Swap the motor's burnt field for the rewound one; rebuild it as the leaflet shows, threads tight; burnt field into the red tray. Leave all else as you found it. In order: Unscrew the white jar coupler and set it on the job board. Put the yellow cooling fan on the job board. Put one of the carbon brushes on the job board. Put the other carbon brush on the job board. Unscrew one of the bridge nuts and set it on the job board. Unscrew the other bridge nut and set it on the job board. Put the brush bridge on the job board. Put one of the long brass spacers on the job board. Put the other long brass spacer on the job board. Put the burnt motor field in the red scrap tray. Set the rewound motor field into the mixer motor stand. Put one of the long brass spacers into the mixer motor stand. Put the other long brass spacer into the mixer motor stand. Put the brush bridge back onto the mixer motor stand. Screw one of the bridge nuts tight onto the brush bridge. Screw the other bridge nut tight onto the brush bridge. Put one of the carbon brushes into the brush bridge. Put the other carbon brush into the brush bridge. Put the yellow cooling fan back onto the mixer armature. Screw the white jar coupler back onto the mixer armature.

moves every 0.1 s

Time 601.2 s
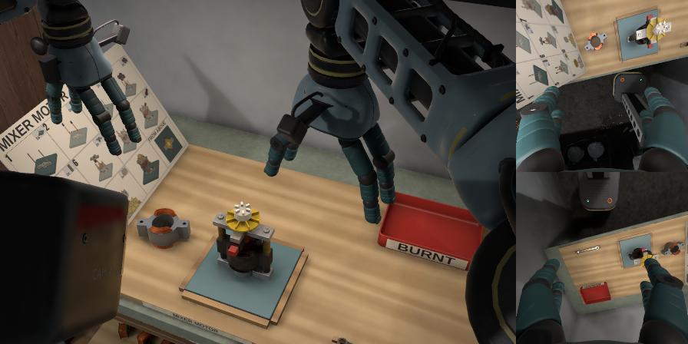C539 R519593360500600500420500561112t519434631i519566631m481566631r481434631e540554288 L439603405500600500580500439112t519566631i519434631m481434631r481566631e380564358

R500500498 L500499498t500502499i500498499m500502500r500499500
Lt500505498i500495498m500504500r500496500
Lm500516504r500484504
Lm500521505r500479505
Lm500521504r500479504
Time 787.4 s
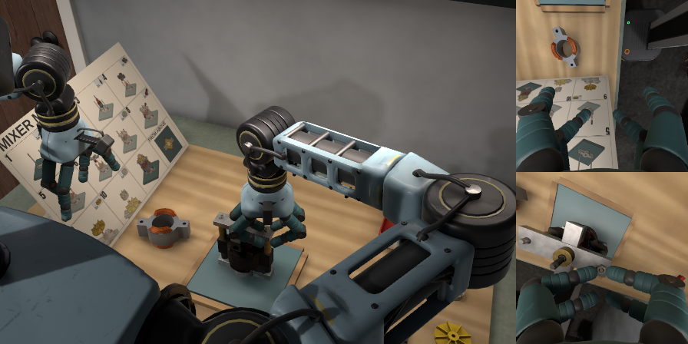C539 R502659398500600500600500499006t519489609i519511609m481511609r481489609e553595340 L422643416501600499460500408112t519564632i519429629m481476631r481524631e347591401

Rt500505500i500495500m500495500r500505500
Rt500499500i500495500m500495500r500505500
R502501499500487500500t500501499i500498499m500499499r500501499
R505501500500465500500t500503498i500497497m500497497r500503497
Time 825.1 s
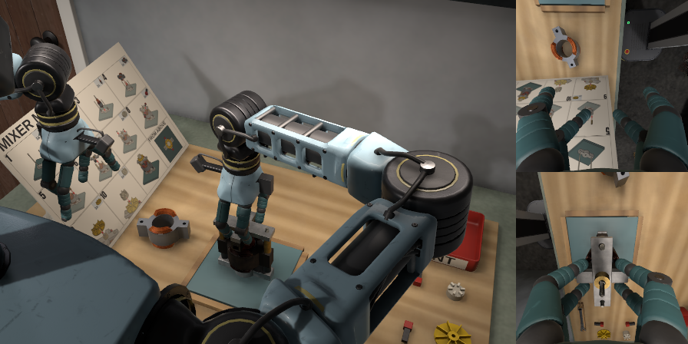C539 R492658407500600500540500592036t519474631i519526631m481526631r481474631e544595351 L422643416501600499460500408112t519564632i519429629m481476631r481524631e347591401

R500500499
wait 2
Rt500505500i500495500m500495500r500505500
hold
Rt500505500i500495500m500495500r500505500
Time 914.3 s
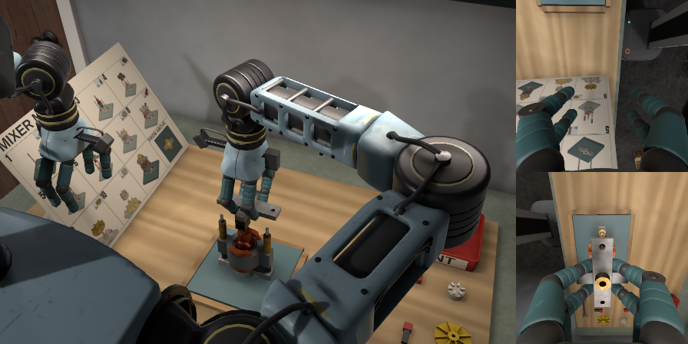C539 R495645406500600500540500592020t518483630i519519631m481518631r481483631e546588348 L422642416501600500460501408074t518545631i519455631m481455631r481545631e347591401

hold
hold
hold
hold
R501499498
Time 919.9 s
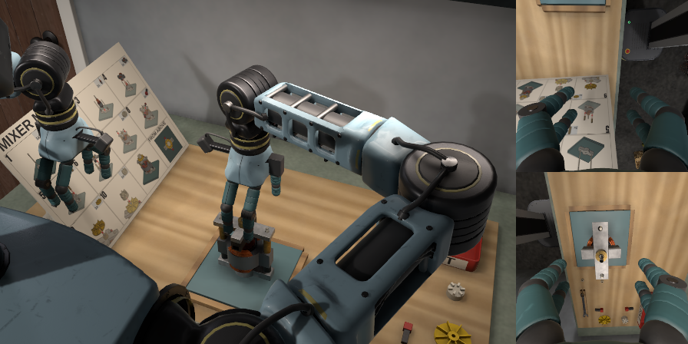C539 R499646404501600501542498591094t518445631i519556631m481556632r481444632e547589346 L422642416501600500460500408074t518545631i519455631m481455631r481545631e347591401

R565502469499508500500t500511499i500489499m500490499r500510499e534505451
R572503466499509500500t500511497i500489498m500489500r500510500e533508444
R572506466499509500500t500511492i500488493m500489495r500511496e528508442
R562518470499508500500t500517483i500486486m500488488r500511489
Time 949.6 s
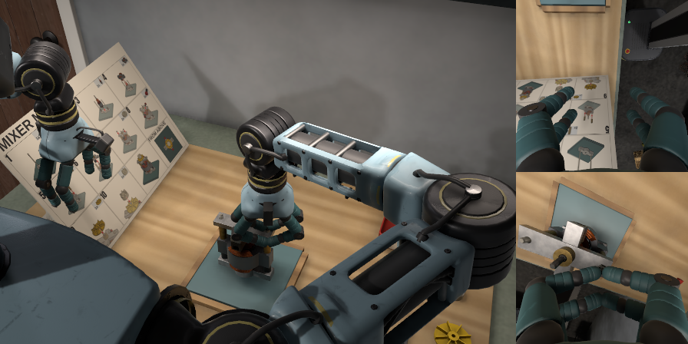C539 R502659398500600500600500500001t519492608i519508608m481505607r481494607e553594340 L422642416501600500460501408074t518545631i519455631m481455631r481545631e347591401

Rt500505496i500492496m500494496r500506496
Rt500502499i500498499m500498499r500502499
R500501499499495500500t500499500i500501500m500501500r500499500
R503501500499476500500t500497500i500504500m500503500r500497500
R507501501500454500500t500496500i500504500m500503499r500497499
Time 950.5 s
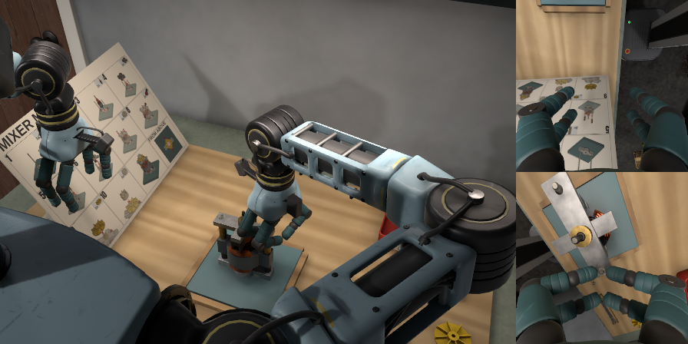C539 R506660399500600500567500574009t519488608i519512608m481509607r481491607e553596340 L422642416501600500460501408074t518545631i519455631m481455631r481545631e347591401

R504500509500428500500e496500506
R502500510501428500500i500500501m500502501r500498501e496501506
R500499510501427500500r500498502
R498499510501431500500t500500501m500502502
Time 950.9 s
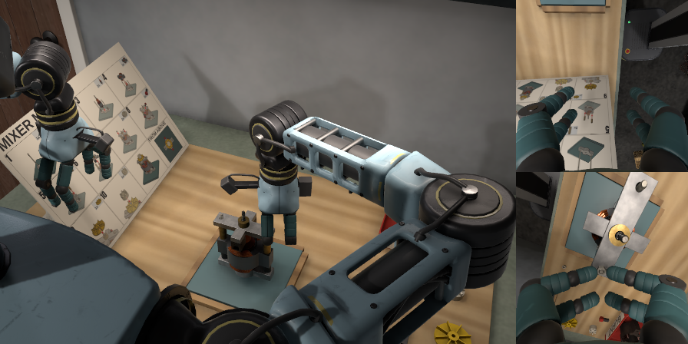C539 R507660403500600500489500599009t519487608i519513609m481511608r481489608e552595341 L422642416501600500460501408074t518545631i519455631m481455631r481545631e347591401

R498500506500451500500m500502501
R498500503500473500500
Rr500499500
R500499499
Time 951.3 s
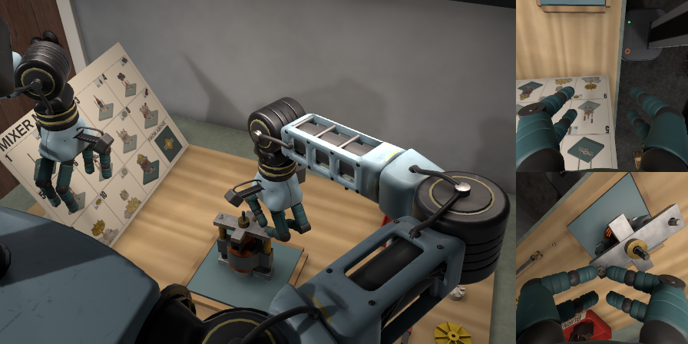C539 R506660405500600500448500585009t519487609i519512609m481513609r481488609e551596343 L422642416501600500460501408074t518545631i519455631m481455631r481545631e347591401

hold
hold
Rt500505499i500495500m500495500r500505500
hold
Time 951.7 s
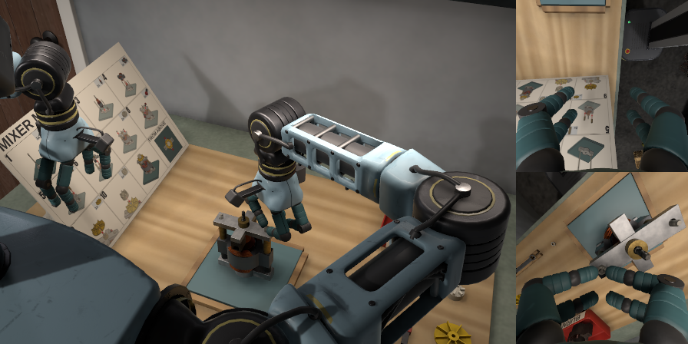C539 R506660405500600500448500585005t519489609i519511609m481511609r481489609e551596343 L422642416501600500460501408074t518545631i519455631m481455631r481545631e347591401

Rt500503500i500495500r500505500
Rt500499500i500501500m500495500r500505500
Rm500495500r500505500
Rt500502499i500496498m500498499r500502499
Rt500504498i500494497m500498497r500502497
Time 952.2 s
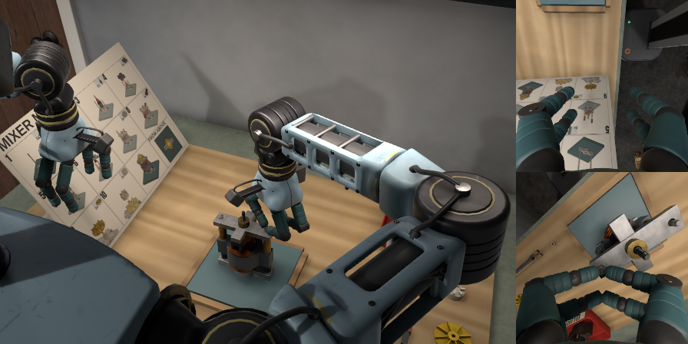C539 R506660405500600500448500585005t519490609i519510609m481507609r481494610e551596343 L422642416501600500460501408074t518545631i519455631m481455631r481545631e347591401

hold
R501501497500513499500
R502501494500535499500r500503498
R502501490500556500500r500502499
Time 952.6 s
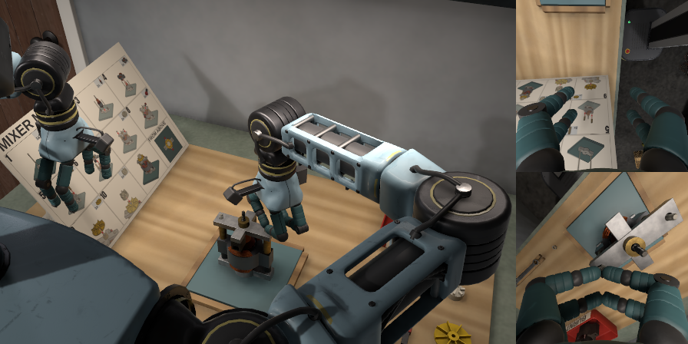C539 R507659404500600500460500592001t519491608i519508608m481507608r481494608e551596342 L422642415501600500460501408074t518545631i519455631m481455631r481545631e347591401

R501501488500567500500m500498499e504498494
R499501487500572500500e503497495
R497501488500573500500e503496495
R494501488500573500500t500503499i500495498m500497498r500503498
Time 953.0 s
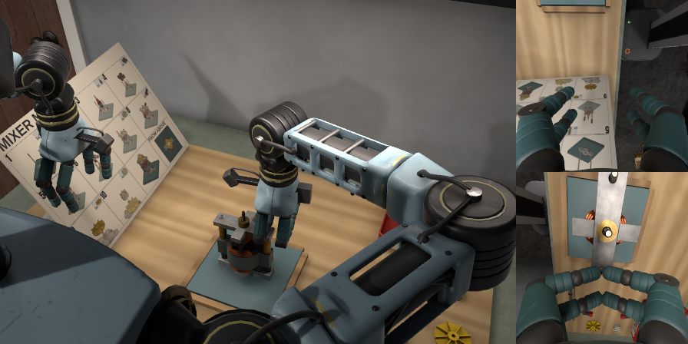C539 R507659401500600500538500593001t519491608i519508608m481507608r481494608e553595340 L422642415501600500460501408074t518545631i519455631m481455631r481545631e347591401

R492501490500573500500t500504498i500495497m500496497r500504497
R490501492499573500500
R489501494499573500500t500505497i500493496m500495497r500505496
R490501496499560500500
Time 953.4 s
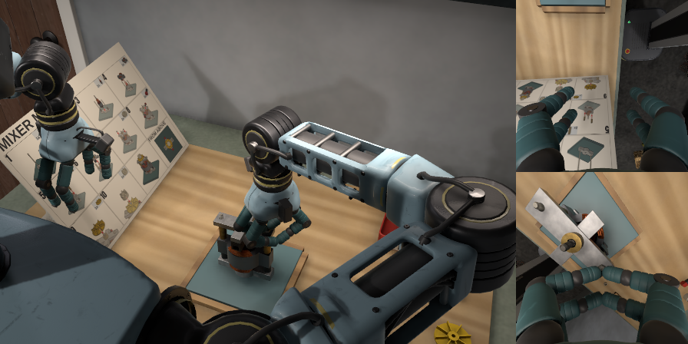C539 R504659398500600500594500533001t519492608i519508608m481506607r481494608e553595340 L422642415501600500460501408074t518545631i519455631m481455631r481545631e347591401

R494501497500538500500i500492495m500494496r500506495
hold
Rt500506496i500491494m500493495r500507495
hold
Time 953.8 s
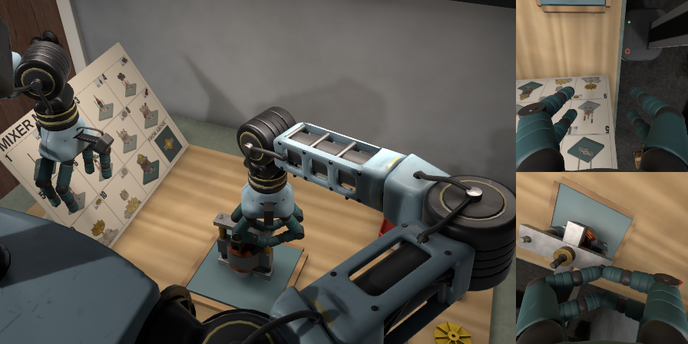C539 R502659398500600500600500501000t519492608i519508609m481506607r481494607e553595340 L422642416501600500460501408074t518545631i519455631m481455631r481545631e347591401

Rt500507495i500490493m500492494r500508494
Rt500505496i500492495m500494496r500506496
Rt500502499i500497499m500498499r500502499
R500501499499496500500t500499500i500501500m500501500r500499500
R503501499499476500500t500497500i500504500m500503500r500497500
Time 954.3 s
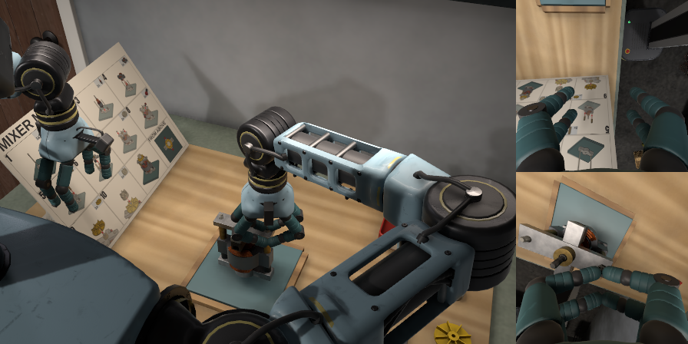C539 R503659398500600500600500504001t519491608i519509608m481507608r481493608e553595340 L422642416501600500460501408074t518545631i519455631m481455631r481545631e347591401

R507501501500454500500t500496500m500504499r500496499e500500500
R509501503500438500500t500496500e500499500
R510500504500431500500i500503501m500502500e499499501
R508500506500429500500t500499500i500501500e500501500
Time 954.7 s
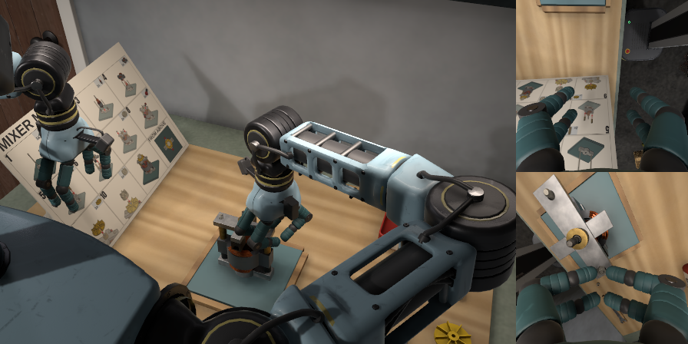C539 R505660399500600499574501567009t519487608i519513609m481510607r481490607e553595340 L422642416501600500460501408074t518545631i519455631m481455631r481545631e347591401

R507499508500428500500m500502500r500499500e498502503
R504499509501427500500m500502501r500498501e496501506
R502499510501427500500m500502501
R500500510501427500500t500500501i500500501r500498502
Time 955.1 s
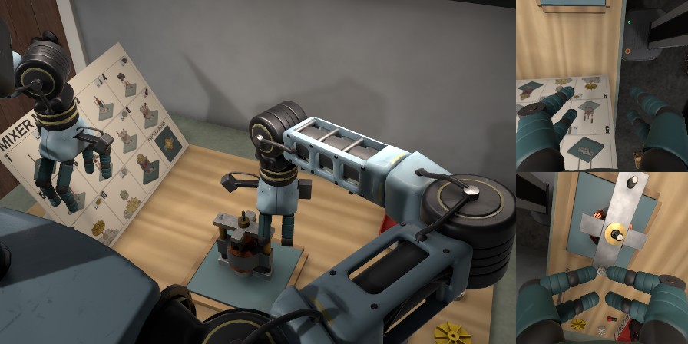C539 R507660402500600500510500600010t519487608i519513608m481511608r481489608e552595341 L422642416501600500460501408074t518545631i519455631m481455631r481545631e347591401

R498500510500432500500m500501501
R498500506500451500500m500501501
hold
hold
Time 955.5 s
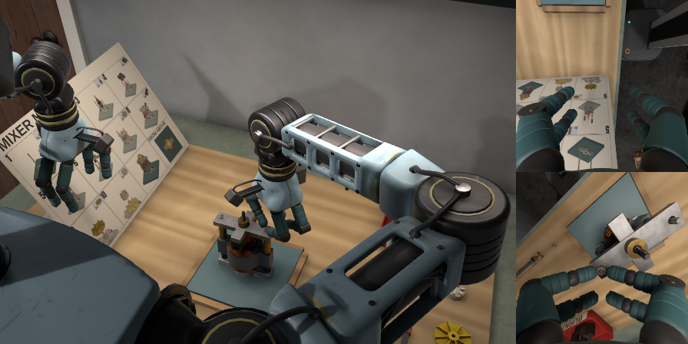C539 R506660405500600500449500586010t519487609i519513609m481512609r481488609e551596343 L422642416501600500460501408074t518545631i519455631m481455631r481545631e347591401

hold
hold
hold
Rt500505500i500495500m500495500r500505500
hold
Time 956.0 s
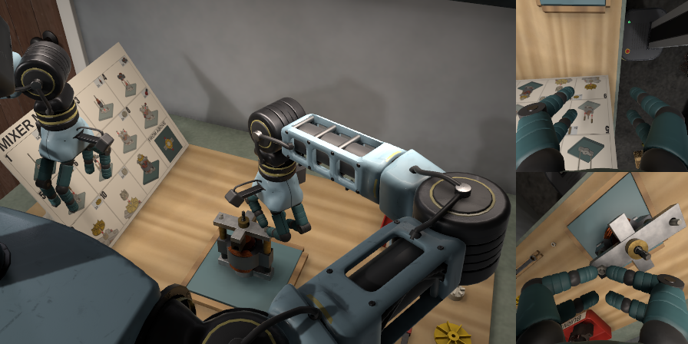C539 R506660405500600500449500586006t519489609i519511610m481511609r481489609e551596343 L422642416501600500460501408074t518545631i519455631m481455631r481545631e347591401

Rt500505500i500495500m500495500r500505500
Rt500499499i500500499m500495500r500505500
Rt500502498i500497497m500499499r500502499
Rt500503497i500494495m500497497r500503497
R501500497500512499500i500494497m500498497
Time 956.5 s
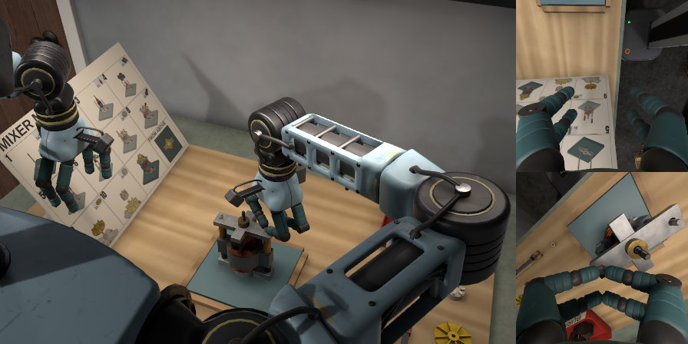C539 R506660405500600500449500586003t519491609i519510609m481507608r481493609e551596343 L422642416501600500460501408074t518545631i519455631m481455631r481545631e347591401

R502500494500534499500t500503499
R502500491500555500500i500497500
R501501488501567500500i500497499e504498494
R499501487500571500500e504498494
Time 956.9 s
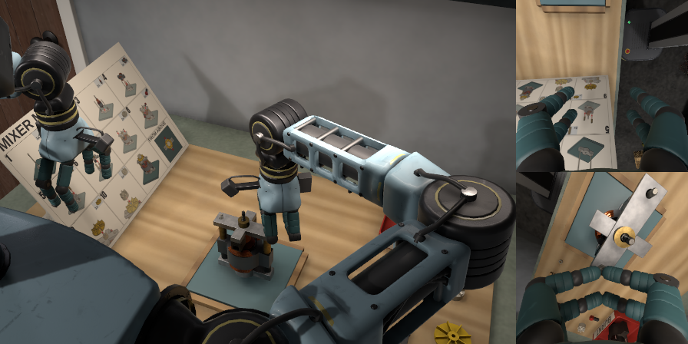C539 R507659402500600500497500600001t519491608i519508608m481507608r481494608e552596341 L422642415501600500460501408074t518545631i519455631m481455631r481545631e347591401

R497501488500572500500e503496495
R494501489500573500500t500503498i500496497m500496498r500503498
R492501490500573500500
R490501492499573500500t500504498i500494497m500495497r500505497
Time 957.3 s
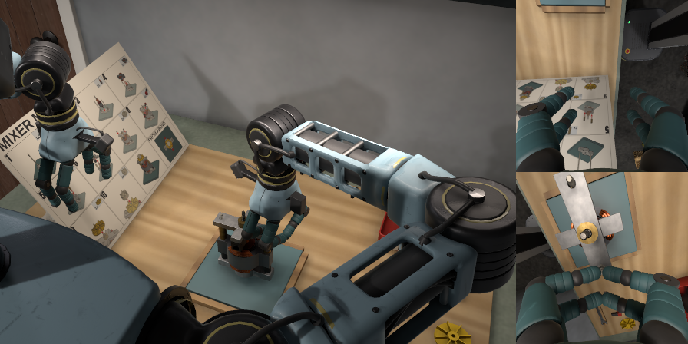C539 R506659399500600500572500569001t519491608i519508608m481506607r481494608e553595340 L422642415501600500460501408074t518545631i519455631m481455631r481545631e347591401

R489501494499573500500
R490501496499561500500t500505497i500493496m500495496r500506496
R494501497500538500500
R497501498500518500500t500506496i500491494m500493495r500507495
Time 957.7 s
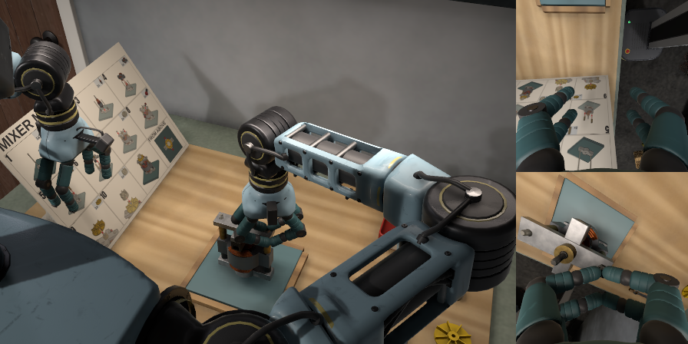C539 R503659398500600500600500510000t519492608i519508609m481506607r481494608e553595340 L422642415501600500460501408074t518545631i519455631m481455631r481545631e347591401

hold
hold
Rt500507495i500490493m500492494r500508494
Rt500505497i500492495m500494496r500506496
Rt500502499i500497499m500498499r500502499
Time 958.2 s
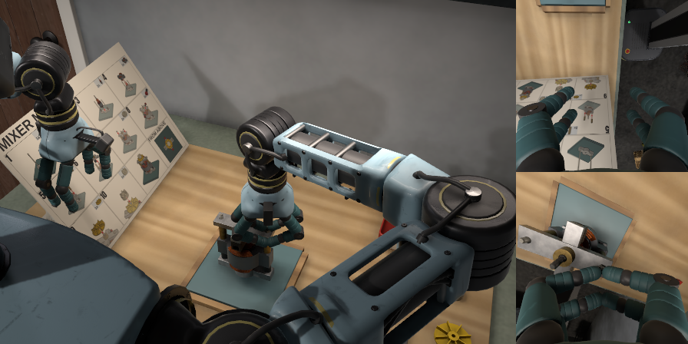C539 R502659398500600500600500500000t519492609i519508609m481506607r481495608e553595340 L422642416501600500460501408074t518545631i519455631m481455631r481545631e347591401

R500501499500495500500t500499500i500501500m500501500r500499500
R503501500500476500500t500496500i500504500m500503500r500497500e499498501
R507501501500454500500t500495500i500505500m500504499r500496499
R509501503500438500500
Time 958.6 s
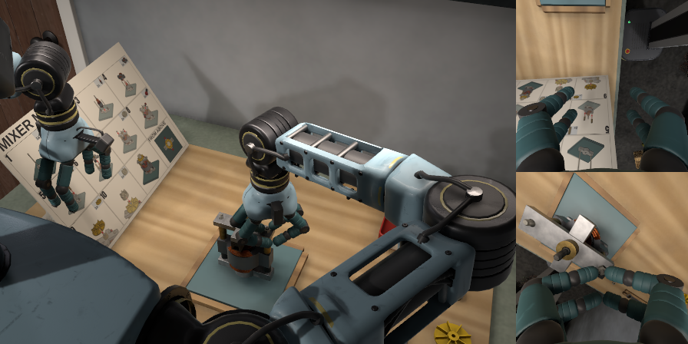C539 R504660398500600500595500532008t519488609i519512608m481509607r481491608e553595340 L422642416501600500460501408074t518545631i519455631m481455631r481545631e347591401

R510500504500431500500t500499500m500502500
R508500506500429500500m500502500r500497500
R507499508500428499500m500502501r500497501e498499503
R504500509500427499500m500502501
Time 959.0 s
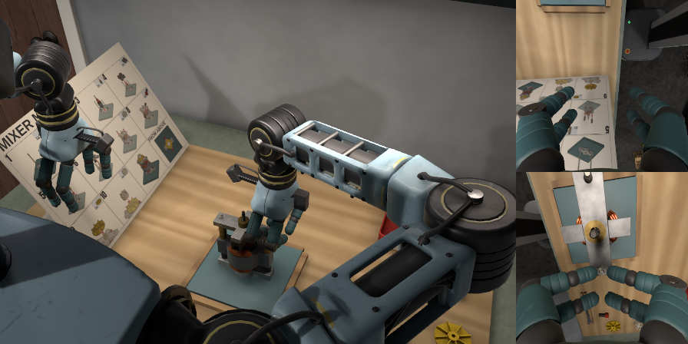C539 R507660400500600500541500591010t519487608i519513609m481511608r481488608e553596340 L422642416501600500460501408074t518545631i519455631m481455631r481545631e347591401

R502500510500427500500m500502501
R500499510500427500500r500499501
R498499510500431500500m500501501
R498500506500451500500
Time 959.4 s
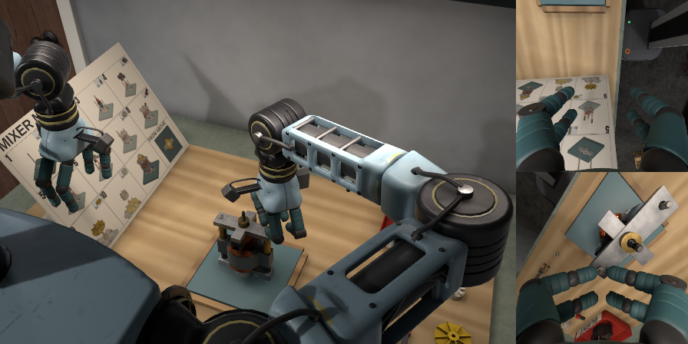C539 R507660404500600500461500592010t519487608i519513609m481513608r481487609e551596342 L422642416501600500460501408074t518545631i519455631m481455631r481545631e347591401

R499500503500474500500
hold
hold
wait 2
Rt500504500i500495500m500495500r500505500
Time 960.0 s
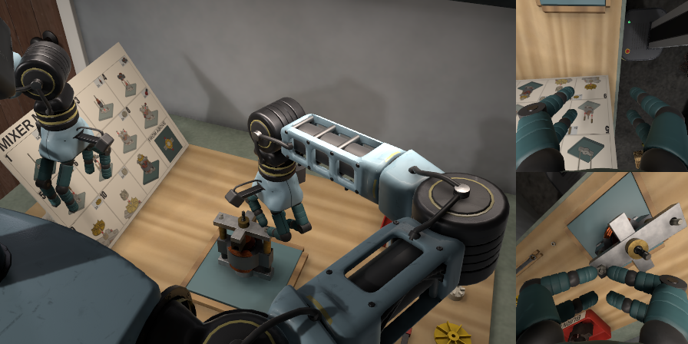C539 R507660405500600500448500585010t519488608i519513609m481513609r481487609e551597343 L422642416501600500460501408074t518545631i519455631m481455631r481545631e347591401

hold
Rt500504500m500495500r500505500
Rt500498500i500501500m500495500r500505500
Rt500501500i500499500m500499500r500501500
Rt500503498i500495497m500497497r500503497
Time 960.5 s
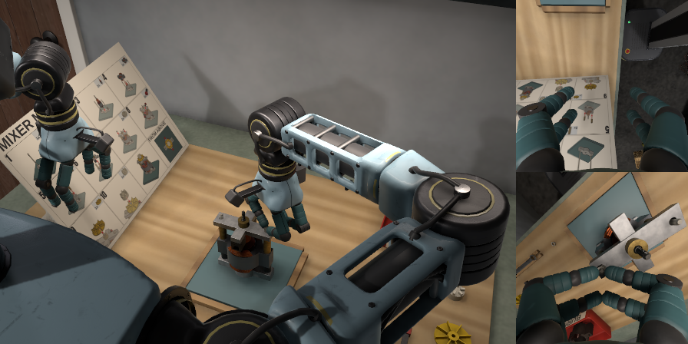C539 R507660405500600500448500586006t519489609i519511609m481507609r481493609e551597343 L422642416501600500460501408074t518545631i519455631m481455631r481545631e347591401

R500500497501512500500r500502497
R501499493501535500500r500503498e502496497
R502500490500555500500
R501500488500567500500i500498499m500498499
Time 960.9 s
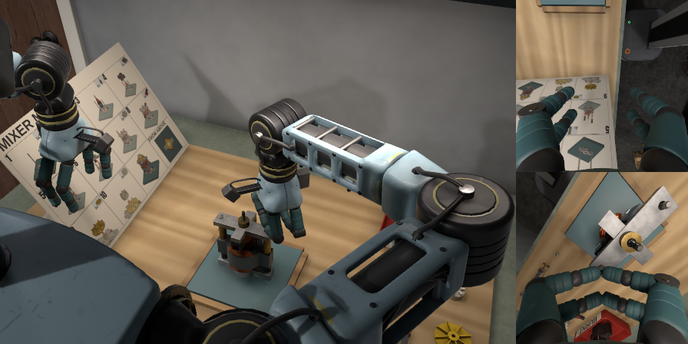C539 R507660403500600500477500597001t519491608i519508608m481506608r481494608e552596342 L422642416501600500460501408074t518545631i519455631m481455631r481545631e347591401

R499501487500571500500t500502499i500497499m500497498r500503498
R496501488500572500500
R494501489500572500500t500503498i500496498m500496497r500504497e501498498
R492501490500572500500t500504498i500495497m500495497e499497501
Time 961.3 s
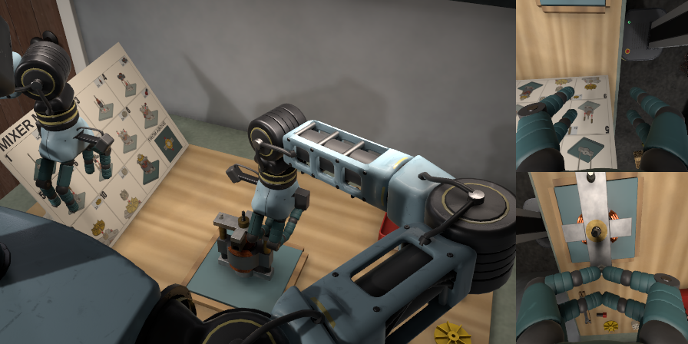C539 R507660400500600500548500588001t519491608i519508608m481506608r481494608e553596340 L422642415501600500460501408074t518545631i519455631m481455631r481545631e347591401

R490501492500572500500r500505497
R489501494499573500500i500494496m500494496r500505496
R490501496499560500500t500505497i500493496r500506496
R494501497499537500500i500492495m500493495r500507495
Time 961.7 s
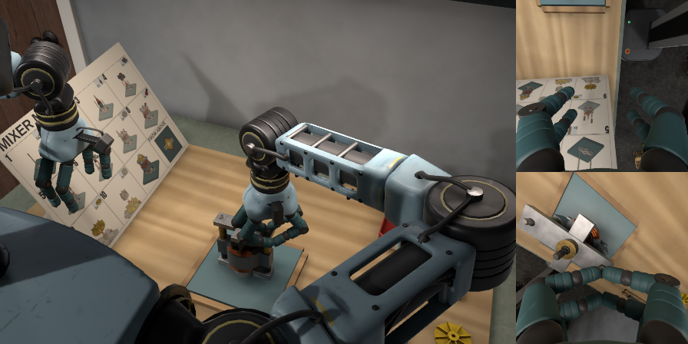C539 R503660398500600500599500515001t519491608i519508608m481506607r481494607e553595340 L422642415501600500460501408074t518545631i519455631m481455631r481545631e347591401

R497501498500517500500
Rt500506496i500491494m500492494r500508494
hold
hold
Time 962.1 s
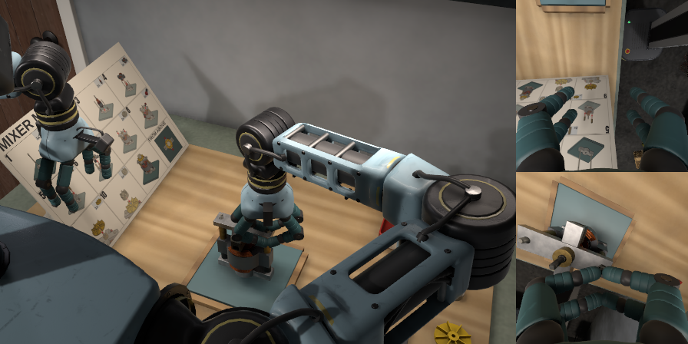C539 R502660398500600500600500500001t519492608i519508608m481505607r481495607e553595340 L422642416501600500460501408074t518545631i519455631m481455631r481545631e347591401

Rt500505497i500493496m500494496r500506496
R500501499499495500500t500502499i500497499m500498499r500502499
R503501500500475500500t500499500i500501500m500501500r500499500
R507501501500453500500t500496500i500503500m500503500r500497500
R509501503500437500500i500504500m500503499r500497499e502500497
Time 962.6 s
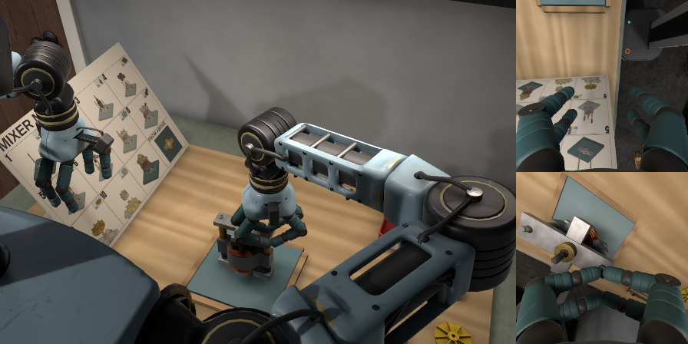C539 R503660398500600500597500523003t519491608i519509607m481507608r481493608e553595340 L422642415501600500460501408074t518545631i519455631m481455631r481545631e347591401

R509500505500430500500e499499501
R508500507500428500500
R507499508500428500500m500501500r500499500
R505499509500428500500i500500501m500503501r500497501
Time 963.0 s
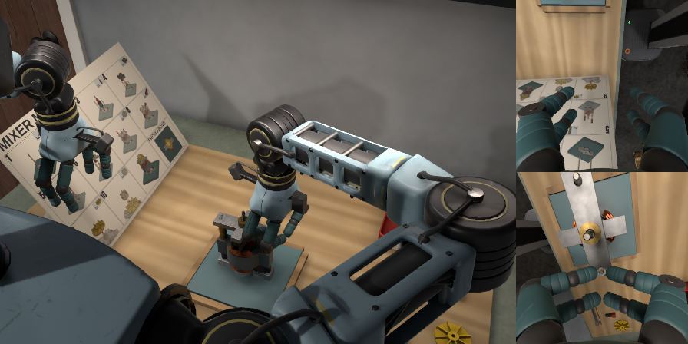C539 R506660400500600500550500587009t519488608i519512608m481509607r481491607e553595340 L422642416501600500460501408074t518545631i519455631m481455631r481545631e347591401

R502499510500428499500t500500501i500500501
R500500510500427500500m500503502r500497502
R498500509500431500500m500502501r500498501e495499507
R498500506500451500500i500501500
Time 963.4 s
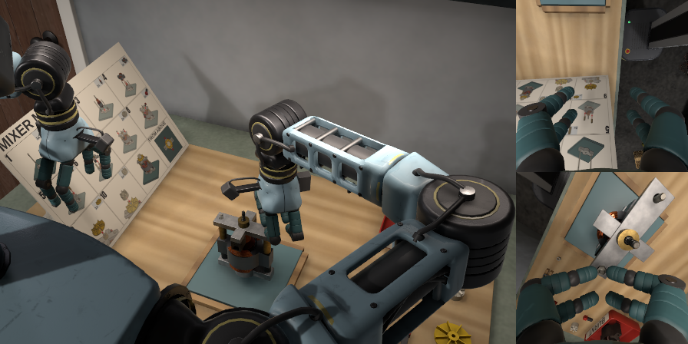C539 R507660404500600500469500595009t519488609i519512609m481512609r481488609e552596342 L422642416501600500460501408074t518545631i519455631m481455631r481545631e347591401

R498499503501474500500
R499499500501490500500
Rt500499500
hold
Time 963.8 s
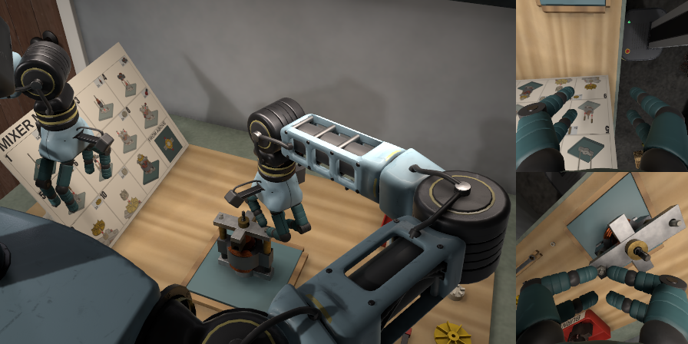C539 R506660405500600500448500585010t519488609i519513609m481513609r481487609e551596343 L422642416501600500460501408074t518545631i519455631m481455631r481545631e347591401

hold
Rt500505500i500495500m500495500r500505500
hold
Rt500505500
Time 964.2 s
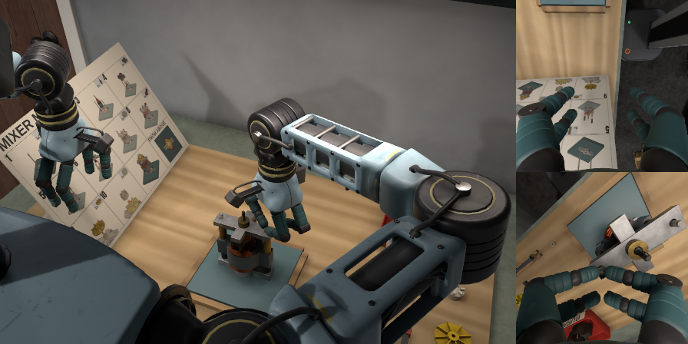C539 R506660405500600500448500585004t519490609i519510609m481509609r481491609e551596343 L422642416501600500460501408074t518545631i519455631m481455631r481545631e347591401

Rt500499500i500501500m500495500r500505500
Rt500501499i500499499m500499500r500501500
Rt500503498i500495497m500497498r500503498
R501500498500513500500t500504498
R502500494500535500500
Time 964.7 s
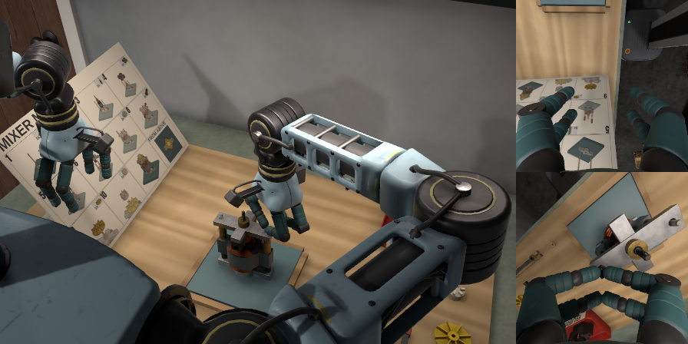C539 R506660405500600500451500587001t519491608i519509608m481507608r481493608e551596343 L422642416501600500460501408074t518545631i519455631m481455631r481545631e347591401

R502501491500555500500i500497499
R501501488500567500500
R499501488500572500500
R497501488499573500500e503497495
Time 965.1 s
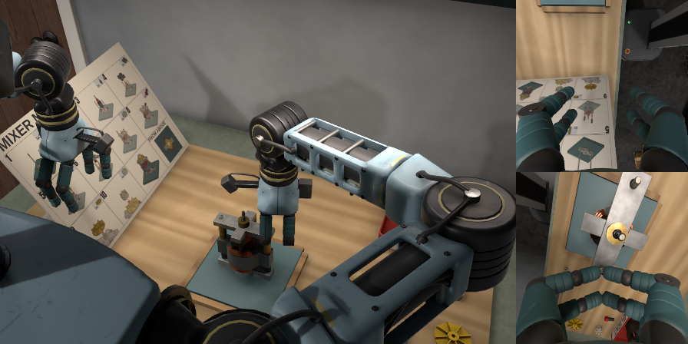C539 R507660401500600500517500599001t519491608i519509608m481507608r481493608e553596340 L422642415501600500460501408074t518545631i519455631m481455631r481545631e347591401

R495501489499573500500
R493501490499573500500
R491501492500573500500
R489501494500573500500
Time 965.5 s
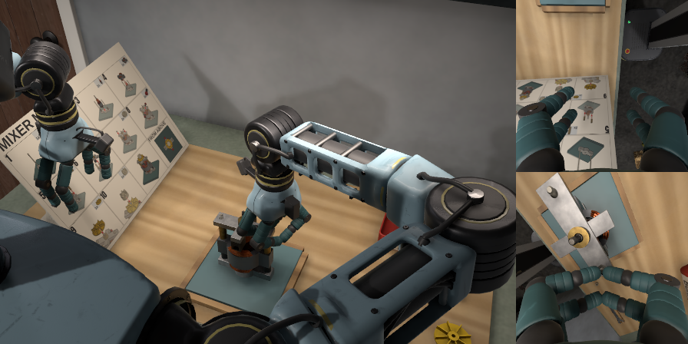C539 R505660398500600500585500553001t519491608i519509608m481507608r481493608e553595340 L422642415501600500460501408074t518545631i519455631m481455631r481545631e347591401

R491501496500561500500
R494501497499538500500
hold
hold
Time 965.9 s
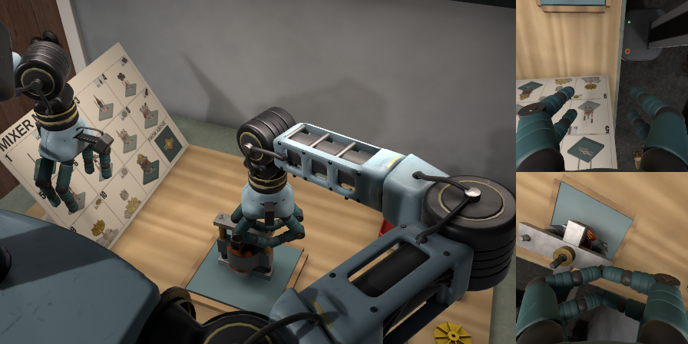C539 R502660398500600500600500502001t519491608i519509608m481507608r481493608e553595340 L422642416501600500460501408074t518545631i519455631m481455631r481545631e347591401

R500501498500502500500
hold
hold
R500501498500499500500t500502499i500498499
